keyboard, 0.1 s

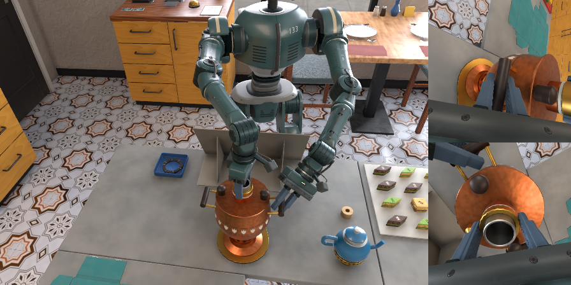R 45 749 678, -1 100 1, -40 0 -92, 59. L 151 826 657, -63 65 -43, -76 -63 15, 18. Base. Camera 1024, -4 64 76, 100 5 0

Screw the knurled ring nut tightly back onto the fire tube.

R> e13 x10 L> x18
